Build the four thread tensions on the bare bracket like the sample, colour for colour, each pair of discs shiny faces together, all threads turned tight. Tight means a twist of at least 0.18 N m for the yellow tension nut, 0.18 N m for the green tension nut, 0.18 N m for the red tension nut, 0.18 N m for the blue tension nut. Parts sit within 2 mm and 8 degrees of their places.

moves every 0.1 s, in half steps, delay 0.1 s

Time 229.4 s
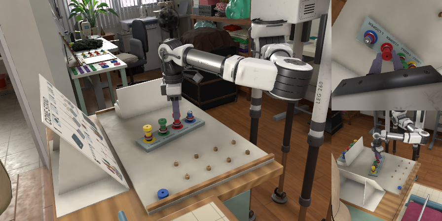C525 R502605459500600500490500401028e573558406

hold
hold
R500500500500500500512
hold
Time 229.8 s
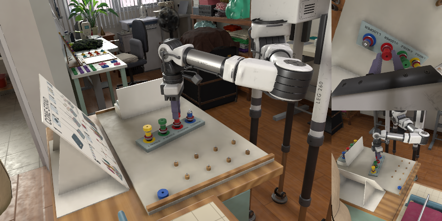C525 R502605459500600500477500403028e573559406

hold
hold
hold
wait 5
R499486498
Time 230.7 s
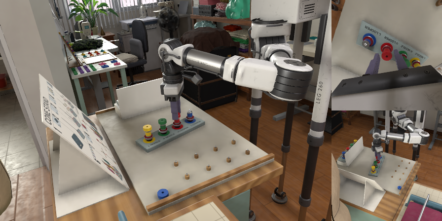C525 R502605459500600500477500403040e573559406

R499472494500496500500
R496468475500482500500
R491474455500464500500
R489490433500448500500
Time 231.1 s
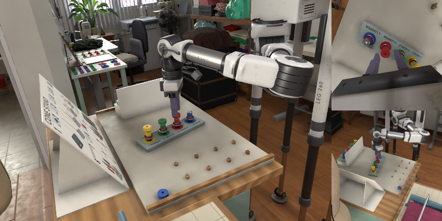C525 R501600457500600500482500402040e574556406

R487502423500438500500
R486508416500434500500
R484510417500432500500
R483510416500434500500
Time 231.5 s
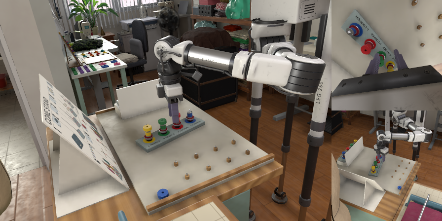C525 R499599441500600500525500403040e580555405

R483512416500434500500
R486512416500434500500
R486510416500434500500
R484510417498434501500
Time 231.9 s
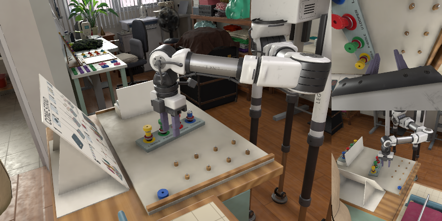C525 R496602424500600500567500426040e583555405

R484510417498434501500
R484510417500434500500
R484512417500434500500e489508501
R484512417500434500500e480510502
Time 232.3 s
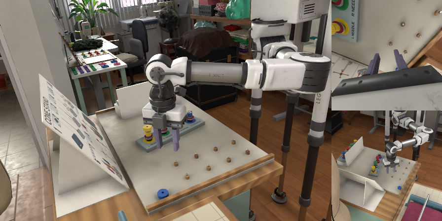C525 R493604406500600500594500467040e582555405

R484512417500434500500
R485510419500436500500
R486512421498438501500
R489514433498448501500
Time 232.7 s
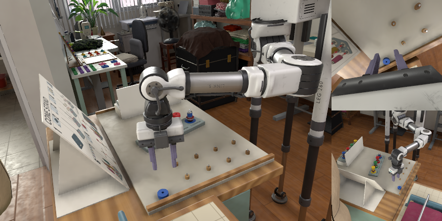C525 R490606389501600501599499514040e578556405

R492520452498462501500
R496524475499480498500
R498524492
R497514499
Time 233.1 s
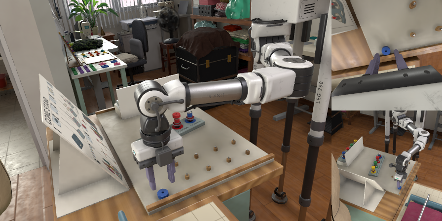C525 R489610378501600501591499542040e573558406

R500506500499500503500
R500500500
R502500499500500500500
hold
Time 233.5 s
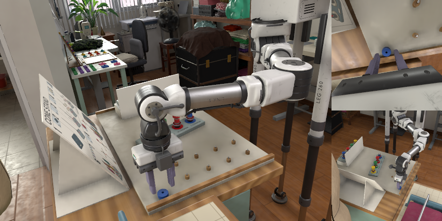C525 R489612378500600500590500543040e574559406

hold
R500514500
R499530498
R499536498
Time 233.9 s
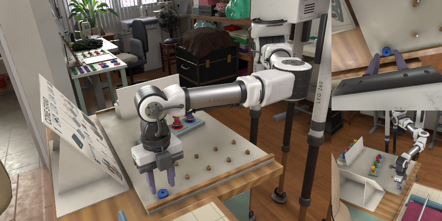C525 R489613378500600500591500543040e573559406

R499528498
R500514500
hold
hold
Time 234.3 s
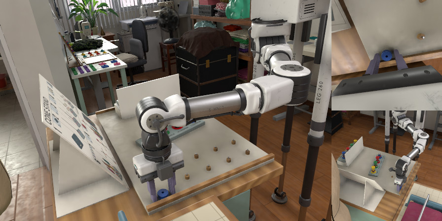C525 R488619377500600500591499542040e573562406

R500500500500500500460
hold
hold
hold
hold
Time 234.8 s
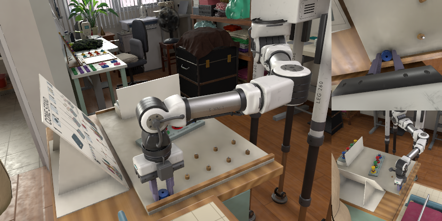C525 R488619377500600500591499542028e573562406

hold
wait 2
R502484504500498500500
R503470510500492500500
R510460535500474500500
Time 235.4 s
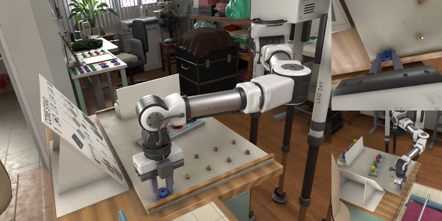C525 R489617378500600500590500544028e573561406

R518464563500456500500
R524470582500444500500
R528478589502436499500
R528484592502434499500
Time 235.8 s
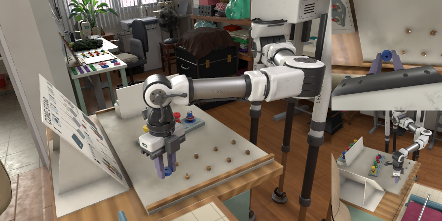C525 R492610391500600500571500570028e580558405

R528486592502434499500e530498497
R528486592502434499500e524498498
R528486592502434499500e520498498
R528484592502434499500e513490500
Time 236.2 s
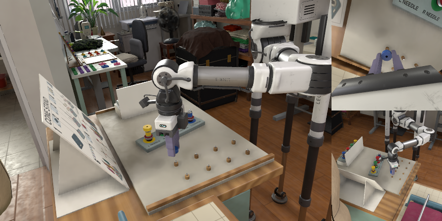C525 R498607411500600500530500595028e587557404

R528484592503434501500
R528486592502434499500
R527484590502434499500
R525484591502434499500
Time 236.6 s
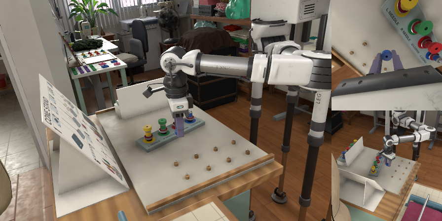C525 R504604430500600500483500599028e589554404

R525484591500434500500
R528486592500434500500
R528486592502434499500
R527486590503436501500
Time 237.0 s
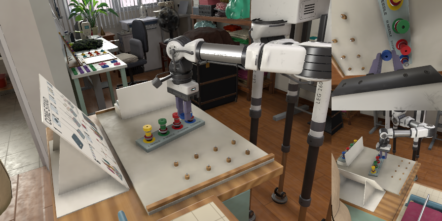C525 R509600449500600499440500580028e587548405

R525486584502440499500e473472508
R522494570502448499500
R514502551502460499500
R506512528502478499500
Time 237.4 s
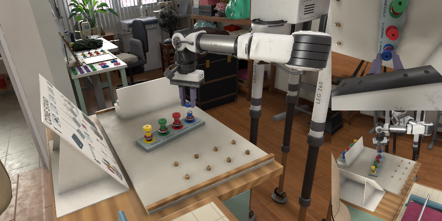C525 R513598466500600500413500549028e582542407

R501518511
R501514502
hold
hold
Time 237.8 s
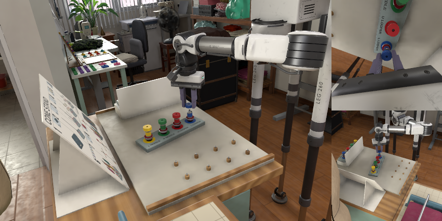C525 R514601468500600501410500544028e580541407

R500500500
hold
R500504500
R500508500
R500512500
R500512500
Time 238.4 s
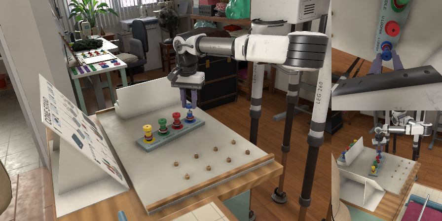C525 R514602468500600501410500544028e580542407

R500512500
R500512500
R500508500
hold
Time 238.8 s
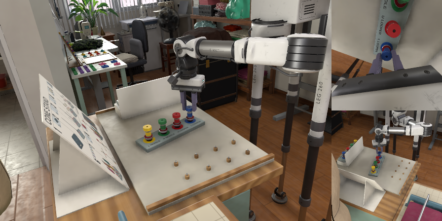C525 R514604468500600500410500544028e580543407

hold
R500502500498548501500
R500502500498598501500
R500502500500620500500
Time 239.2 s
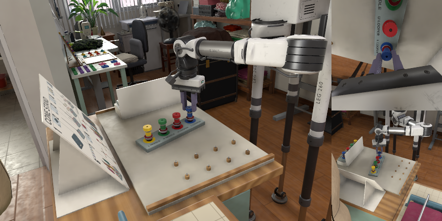C525 R514604468500600500422500563028e580543407

R500502500500622500500e496540493
R500502500500624500500
R500502500500624500500
R502500499500624500500
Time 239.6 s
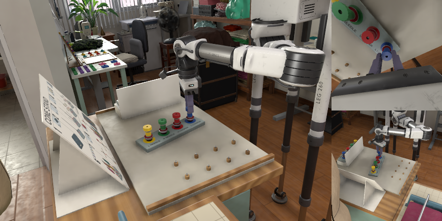C525 R514605468500600500510500599028e578552406

R502500499500624500500
R502500499500622500500
R500500500500622500500
R500500500500622500500e495530498
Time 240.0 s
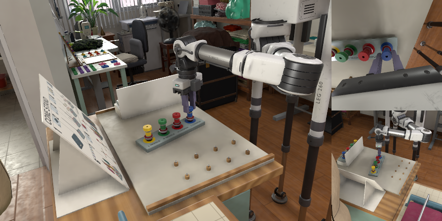C525 R514605468500600500577500564028e578555405

R500500500500622500500e501506497
R502500499498622501500e503482501
R502500499498622501500
R502500499500622500500
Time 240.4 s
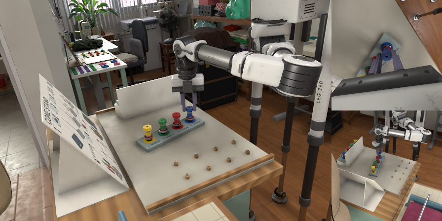C525 R514605468500600500598500480028e577556405

R500500500500622500500
R500500500498624501500e502490499
R500500500498624501500
R500500500500622500500
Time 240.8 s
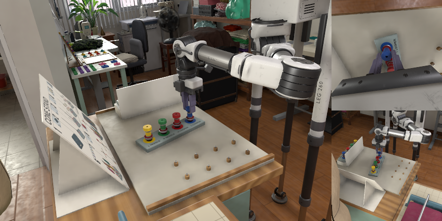C525 R514605468500600500546500411028e577558405

R500500500500622500500
R500500500498622501500
R500500500498614501510
R499500498500572500500
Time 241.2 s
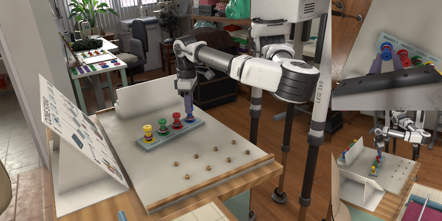C525 R514605468500600500453500412028e576561405

R501500497500528500500
hold
R500500500
hold
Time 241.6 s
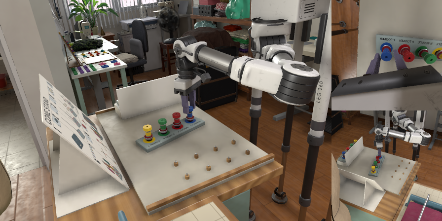C525 R514605468500600500442500419038e577562405

R500500500500492500500
R500500500500454500500
R500500500500412500500
R500500500500390500500
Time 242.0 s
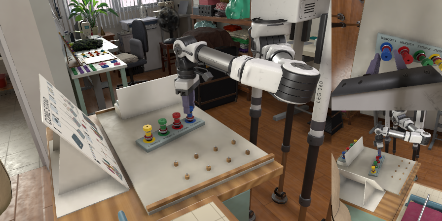C525 R514605468500600500461500408038e577561405

R500500500500386500500
R501500502502384499500
R503500501502384499500
R502500499502386499500
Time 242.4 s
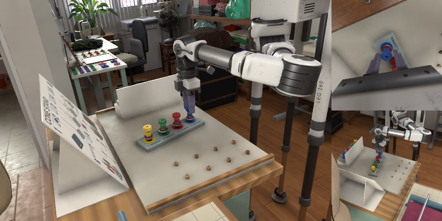C525 R514605468500600500542500409038e577556405

R500500500500386500500
R498498501500384500500
R500498500500386500500
R500500500502386499500
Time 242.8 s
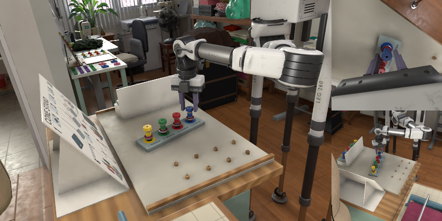C525 R514604468500600500598500480038e578549406

R500500500502386499500
R500500500500384500500
R500500500500384500500
R501500502500386500500
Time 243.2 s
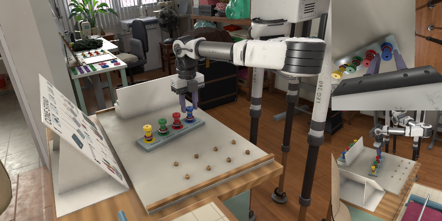C525 R514605468501600500586500551038e579545406

R500500500500386500500
R500500500500386500500
R500500500501384502500
R500500500501384502500
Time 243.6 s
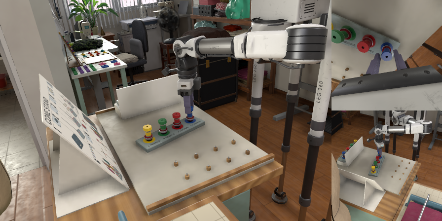C525 R514605468500600500521500598038e580538408

R500500500502386499500
R500500500502386499500e502494504
R500500500500386500500e501510497
R500500500500386500500
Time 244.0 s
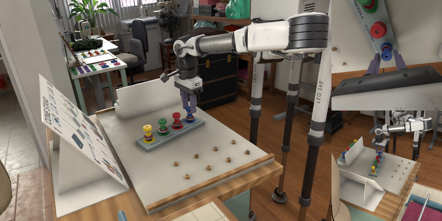C525 R514605468500600500441500581038e581532409

R500498500500384500500e500500500
R500500500500384500500e499506498
R500500500500386500500
R500500500502386499500
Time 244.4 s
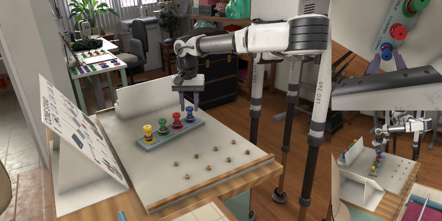C525 R514605468499600500400499500038e581532410

R500500500500392500463
R500500500500432500500
R500500500500474500500
hold
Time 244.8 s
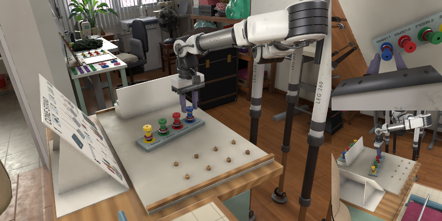C525 R514605468500600500412499452037e581526412

hold
hold
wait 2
R500500500500550500500e500526488
R500500500500600500500
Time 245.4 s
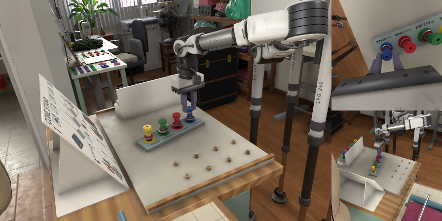C525 R514605468500600500411499454028e581526412

R500500500500620500500
R500500500500622500500
R500500500500622500500
R500500500500622500500
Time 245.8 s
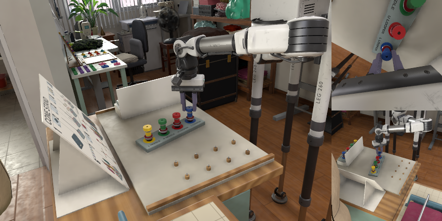C525 R514605468500600500412500548028e581536408

R500500500498624501500e494542489
R500500500498624501500
R500500500500622500500
R500500500500622500500
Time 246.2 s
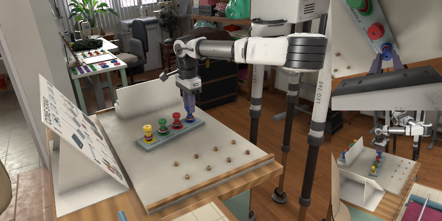C525 R514605468500600500471500596028e580542407

R500500500500624500500
R500500500500624500500
R500500500500622500500
R500500500500622500500e494534497
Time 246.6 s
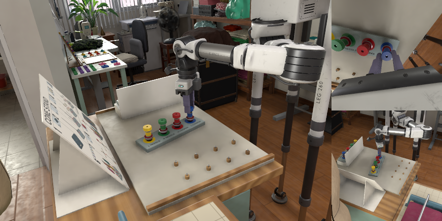C525 R514605468500600500556499583028e579548406

R500500500500624500500
R500500500500624500500
R500500500501622502500
R500500500501622502500
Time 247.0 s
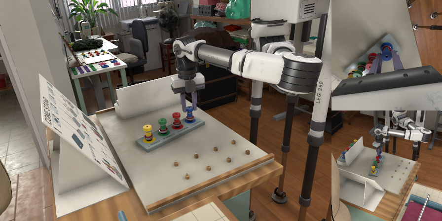C525 R514605468501600500600499508028e578555405

R500500500498624501500
R500498500498624501500e498498501
R500498500500624500500e505486497
R500498500500622500500
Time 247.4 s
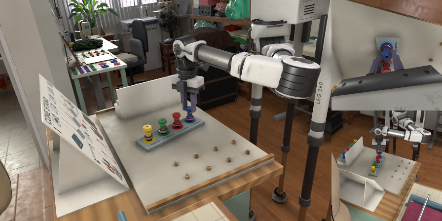C525 R514605468501600500569499427028e577558405

R500498500500622500500
R500498500500622500500
R502498499500624500500
R502498499500616500510
